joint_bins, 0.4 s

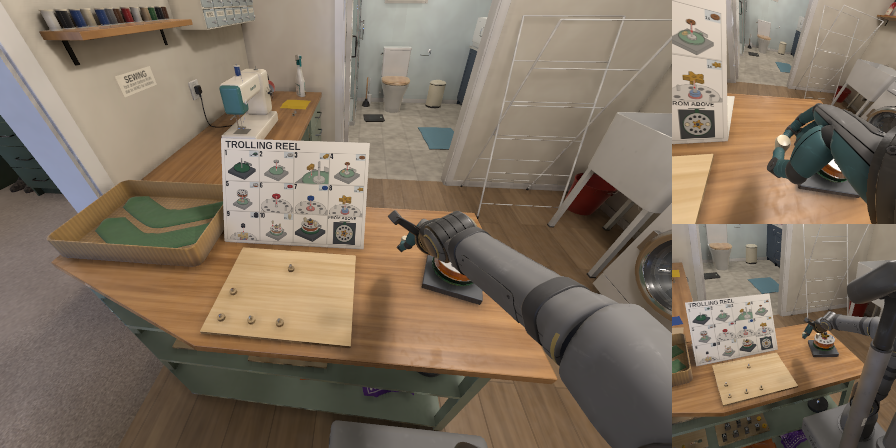R joints -44 -17 -35 124 -32 27 74, 480 49 136, 28 42 -86, 83 -55 0, 6, tips 15 26 90, 15 51 91, 6 38 53. Torso joints 384. Base. Camera 24 166 566, 76 7 -64, 9 -100 0

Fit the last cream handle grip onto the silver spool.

141 127 95 114 141 131 100 0 128 128 128 128 128 128 128 128 128 128 128 128 128
